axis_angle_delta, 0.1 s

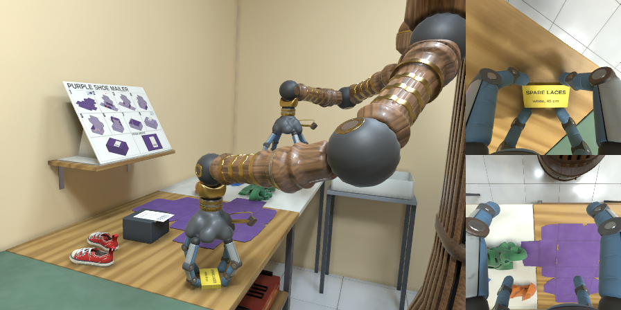R 540 -224 237, 0 0 -100, 71 71 0, 195, tips 0 -110 179, 109 0 179, 0 109 179, -109 0 179. L 574 416 17, 0 0 -100, -97 23 0, 82, tips 0 52 178, 49 1 177, -1 -50 177, -49 -1 177. Base. Camera 206 1184 471, 37 -91 -16, -92 -38 3

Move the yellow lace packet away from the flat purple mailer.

right position: 0.0 0.0 0.0; middle: 0.0 0.0 0.0
left position: 0.0 0.0 0.6; rotation: 0.07 -0.99 0.14 0.1; gripper: 8.2; thumb: 0.0 0.2 0.1; index: -0.1 0.0 0.0; middle: 0.0 0.1 0.0; ring: 0.0 0.0 0.0
base: 0.0 0.0 0.0
